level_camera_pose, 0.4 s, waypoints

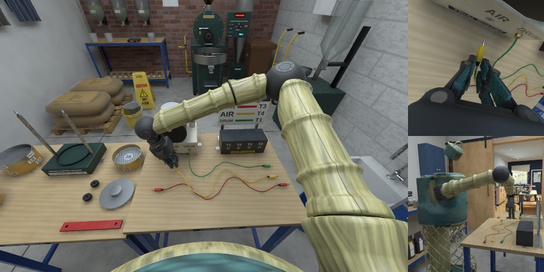R -144 569 466, 28 95 10, 96 -29 5, 13. Base. Camera 635, 0 66 75, 100 0 0
R464642367528595510596471505013 B500500500

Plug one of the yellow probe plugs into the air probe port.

R464643367528595510596471504000
